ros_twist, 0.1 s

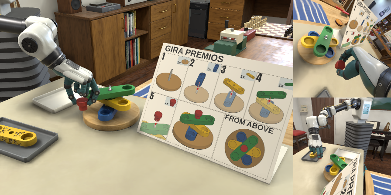R 413 -650 123, 0 -1 -100, 100 -3 0, 30, tips 15 25 124, 23 69 125, 6 69 125, -10 43 56, -22 42 51. Base. Camera 531 -1498 544, 8 89 -44, 100 -10 0

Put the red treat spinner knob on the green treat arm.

twist: {linear: {x: 0.090, y: 0.119, z: 0.091}, angular: {x: 0.07, y: 0.01, z: 0.67}}
gripper: {position: 0.014}
thumb: {thumb_x: 0.000, thumb_y: 0.000, thumb_z: 0.000}
index: {index_x: 0.000, index_y: 0.000, index_z: 0.000}
middle: {middle_x: 0.000, middle_y: 0.000, middle_z: 0.000}
ring: {ring_x: 0.000, ring_y: 0.000, ring_z: 0.000}
little: {little_x: 0.000, little_y: 0.000, little_z: 0.000}
cmd_vel: {linear: {x: 0.000, y: 0.000}, angular: {z: 0.00}}
